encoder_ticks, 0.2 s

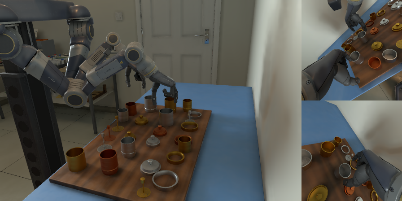R joints -46 45 30 80 -14 -83 -14, 555 59 120, 0 0 -100, 87 49 0, 49, tips 15 3 125, 15 91 126, 6 44 74, -10 40 66, -21 39 59. L joints -74 35 86 137 -19 -102 -38, 370 185 137, 0 0 -100, -100 9 0, 43, tips 15 -7 125, 15 -86 125, 6 -44 74, -10 -40 67, -21 -39 60. Torso joints 570. Base. Camera 815 -764 458, -34 87 -36, 94 35 -5
1519,2565,2386,2954,1888,1101,1883,49,15,3,125,15,91,126,6,44,74,-10,40,66,-21,39,59,1207,2451,3022,3610,1828,891,1619,43,15,-7,125,15,-86,125,6,-44,74,-10,-40,67,-21,-39,60,570,0,0,2048

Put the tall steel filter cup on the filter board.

1519,2547,2388,2942,1899,1131,1883,49,15,2,125,15,91,126,6,44,73,-10,40,66,-21,39,59,1206,2451,3024,3611,1829,891,1619,43,15,-7,125,15,-87,125,6,-43,73,-10,-41,66,-21,-39,60,570,0,0,2048
